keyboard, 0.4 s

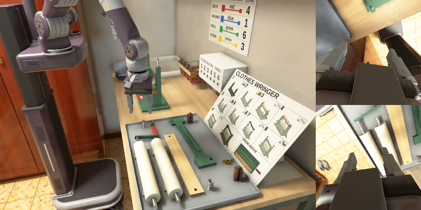R -76 385 691, -1 100 2, 100 1 -6, 60. L -238 243 1367, 1 100 0, -38 1 -93, 94. Base. Camera 592, -2 47 88, 100 3 0

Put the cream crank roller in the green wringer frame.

R> f23 s73 q14
